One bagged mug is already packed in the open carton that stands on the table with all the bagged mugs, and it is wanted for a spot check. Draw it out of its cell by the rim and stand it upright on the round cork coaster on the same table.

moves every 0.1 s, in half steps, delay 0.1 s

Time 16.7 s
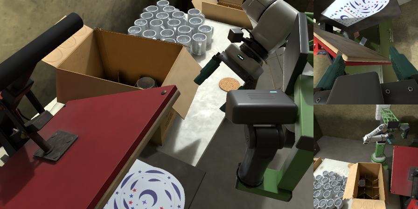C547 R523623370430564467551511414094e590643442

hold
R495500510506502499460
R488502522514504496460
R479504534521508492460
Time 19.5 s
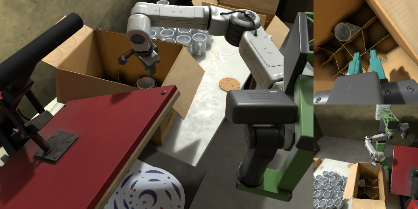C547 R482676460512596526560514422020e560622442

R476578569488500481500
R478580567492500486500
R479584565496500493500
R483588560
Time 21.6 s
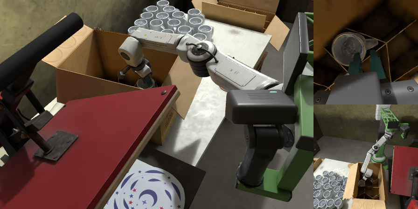C547 R476717487523596518561500421020e529642431

hold
Re496486498
hold
Re493484497
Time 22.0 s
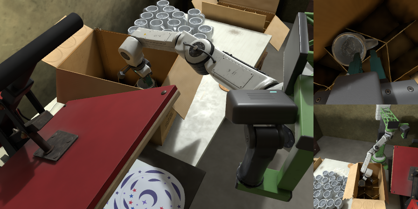C547 R476717487523596518561500421020e528639430

hold
hold
hold
hold
hold
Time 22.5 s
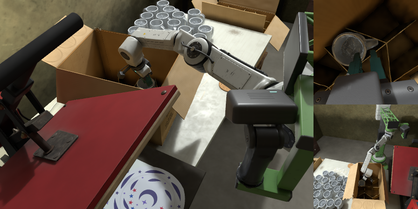C547 R476717486523596518561500421020e527637430

R503514505
R506530513499504503500
R508540514
R509540511498504501500
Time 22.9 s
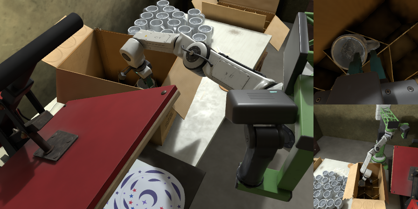C547 R477720488523596517560500420020e526641429

R507536507
R506528506
R505518504
R504512502
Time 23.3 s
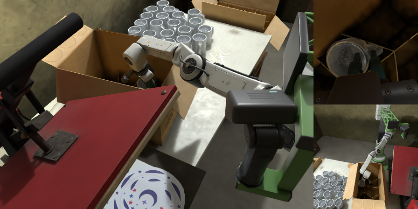C547 R479728490523596516559499419020e524650426

R501508502
hold
hold
hold
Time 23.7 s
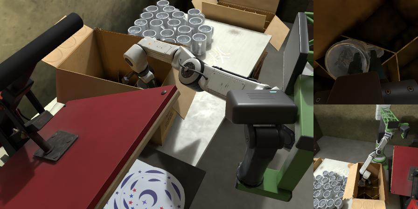C547 R479730490523596516559500419020e523653424

R500498500500500500480
hold
hold
hold
R502500499
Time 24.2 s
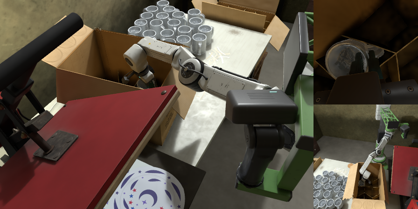C547 R479730490523596516559500419010e522653424

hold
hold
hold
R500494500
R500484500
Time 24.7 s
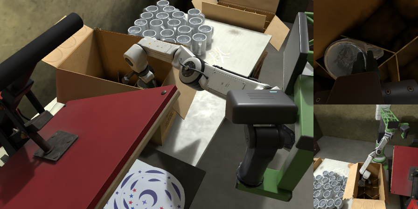C547 R479730490523596516559500419008e523652425

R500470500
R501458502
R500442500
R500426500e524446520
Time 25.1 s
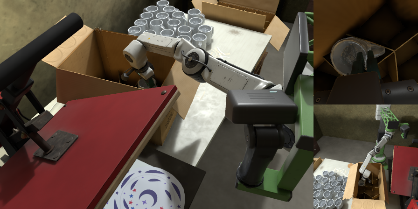C547 R479723490523596516559500419009e526646428

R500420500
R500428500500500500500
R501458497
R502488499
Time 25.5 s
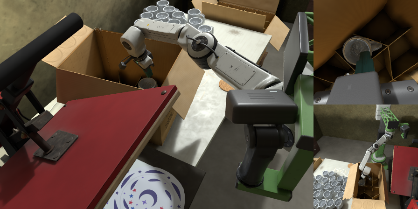C547 R479707490522596517559500419000e530635432

hold
hold
R499516494500502500519
R497536488
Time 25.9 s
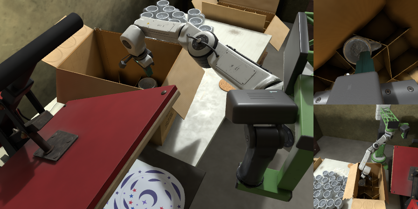C547 R479707490523596516559500419000e530633432

R499560487500504500500
R501572490
R504570495500502500500
R507554500500502500500
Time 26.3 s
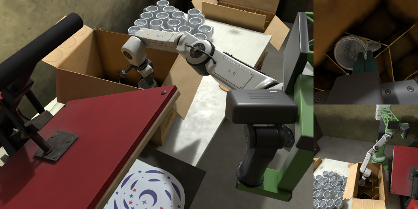C547 R479721488523596516557500418010e529640431

R507538503
R507528503
R505520504
R505514504
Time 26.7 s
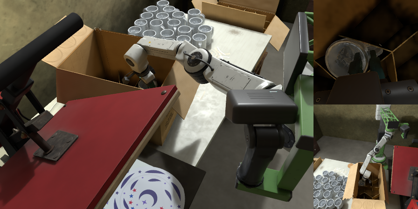C547 R480729488523596515556500417019e527648429

R501508502
hold
hold
R502504499500500500481
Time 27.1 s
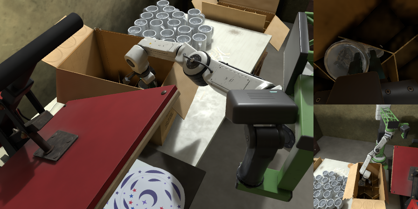C547 R480730489523596515556500417019e526649428

hold
hold
hold
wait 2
R502502499
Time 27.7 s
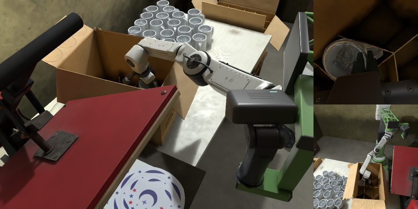C547 R480730489523596515556500417008e527649428

R502492499
R502482499
R501464502
R501450502
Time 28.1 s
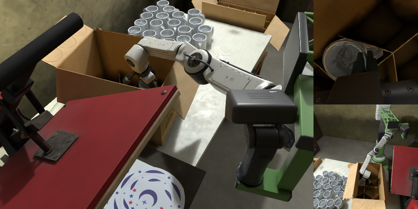C547 R480729488523596515557499417008e528648429

R500432500
R500420500
R498414501
R500420500
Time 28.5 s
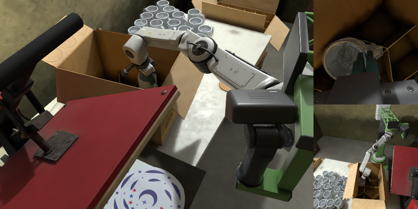C547 R480716488523596515556500417008e531638432

R500438500
R500458500
R499478498
R500490500
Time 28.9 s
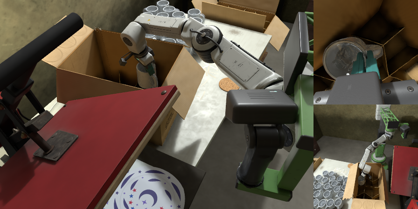C547 R480703488523596515556499417008e533629434

hold
hold
R503482493
R508462486501500502500
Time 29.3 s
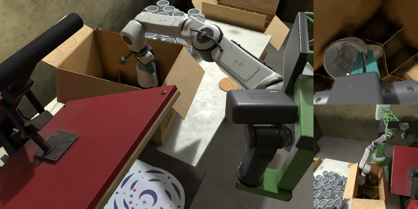C547 R480702488523596515556499417008e534629434

R513438480
R517424473500498500500
R520408467498498501500
R526400465
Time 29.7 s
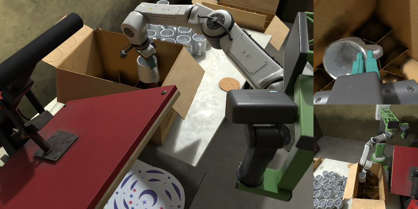C547 R483688483523596515557500418008e541618436

R529396468499498503500
R532396468499498503500
R538398474500500504500e559440497
R545400482499500506500e566456500
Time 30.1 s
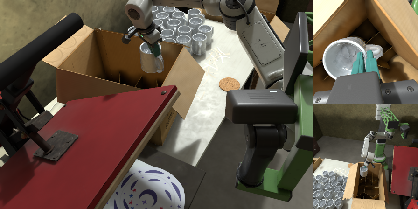C547 R490667476520597515558501419008e552602436

R554404493500500504500e570464499
R564410501503500505500e574468499
R575422515503502505500e579476498
R585436528503502505500
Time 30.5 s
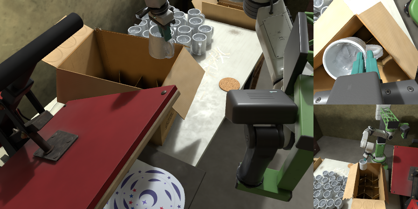C547 R502647475516597516558504419008e567593435

R592458539502504503500e578492497
R597478546503504501500e574510502
R597500551501504497500
R594514550501504494500
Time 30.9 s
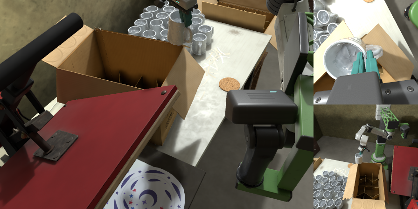C547 R522640483515597517556506417008e584592435

R593530548500504493500
R589542546499502494500
R586554544499502494500
R582560539499502494500
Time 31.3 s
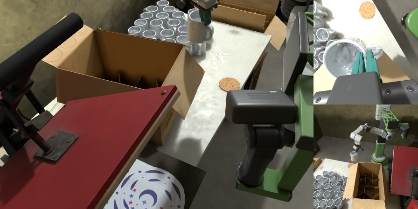C547 R542648494520597516554502416008e595596435

R578568534499502494500
R572574529498500497500
R567580525498500497500
R565582521
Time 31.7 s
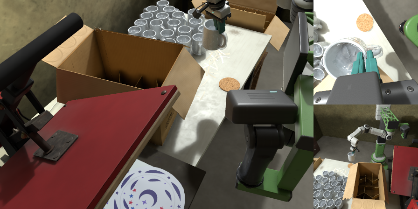C547 R559664500524596514554499416008e603603435

R561586519499500498500
R557588517498498501500
R553592514
R550592512500498500500
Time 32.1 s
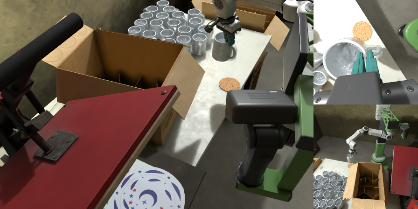C547 R572683504524596512554497416008e611614436

R547594508
R543596509500498500500
R540598508498498501500
R537596507
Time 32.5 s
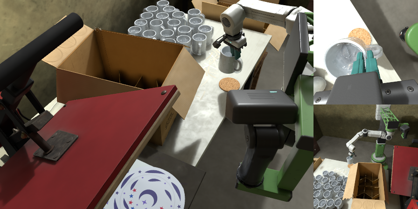C547 R581705506524596512555496417008e615625435

R528586504500498500500
R520572502
R511554503
R507542500
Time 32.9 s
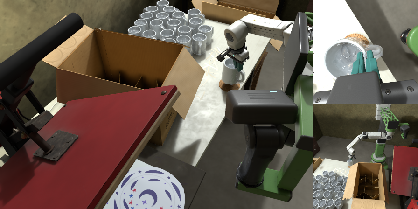C547 R587723507524596512556496417008e616637435

R502528499
R502520499
R501512502
R500510500
